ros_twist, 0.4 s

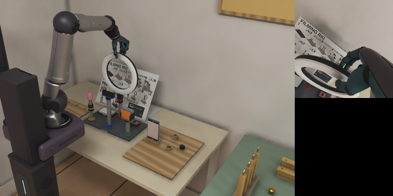R 570 53 1175, 1 0 -100, 100 7 1, 33, tips 15 23 124, 23 71 125, 6 71 126, -10 41 63, -22 39 56. Base. Camera -679 -1016 1781, 72 50 -47, 58 -81 2

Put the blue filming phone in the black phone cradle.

twist: {linear: {x: -0.001, y: -0.002, z: 0.062}, angular: {x: 0.00, y: 0.00, z: 0.00}}
gripper: {position: 0.033}
thumb: {thumb_x: 0.000, thumb_y: 0.000, thumb_z: 0.000}
index: {index_x: 0.000, index_y: 0.000, index_z: 0.000}
middle: {middle_x: 0.000, middle_y: 0.000, middle_z: 0.000}
ring: {ring_x: 0.000, ring_y: 0.000, ring_z: 0.000}
little: {little_x: 0.000, little_y: 0.000, little_z: 0.005}
cmd_vel: {linear: {x: 0.000, y: 0.000}, angular: {z: 0.000}}
